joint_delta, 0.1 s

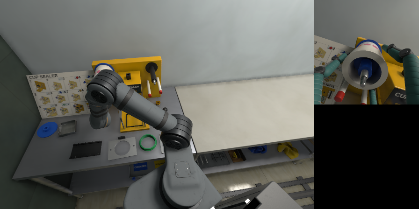R joints 27 -70 50 114 -147 97 -104, 729 69 285, 95 -31 -3, -13 -48 87, 118. Torso joints 771. Base. Head -31 48. Camera 7 129 803, 57 -34 -75, -51 -86 0

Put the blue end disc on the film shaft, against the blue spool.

R497490497512507510501500 B500500500
